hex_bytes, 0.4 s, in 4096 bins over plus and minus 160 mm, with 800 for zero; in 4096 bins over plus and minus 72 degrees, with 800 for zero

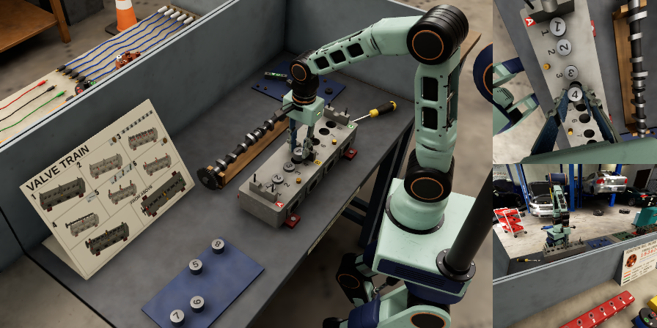R 154 999 1035, 1 100 -1, -80 1 61, 32. Base. Camera 1140, 0 72 70, 100 0 0

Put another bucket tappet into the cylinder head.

81D813850800800800D44800800800
